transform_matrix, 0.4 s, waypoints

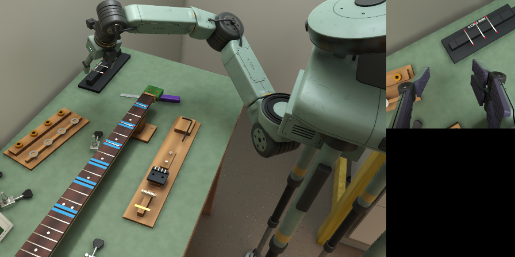R 824 -4 1061, 42 -21 -88, -45 -89 0, 65. Base. Camera 235 775 1750, 21 -67 -71, -92 -38 9
matrix: 0.789 -0.450 0.419 0.824 -0.396 -0.893 -0.213 -0.004 0.470 0.002 -0.883 1.061; gripper: 0.065
base: 0.000 0.000 0.000

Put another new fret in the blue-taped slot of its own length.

matrix: 0.458 -0.854 0.246 0.873 -0.752 -0.520 -0.405 -0.070 0.474 0.000 -0.880 1.031
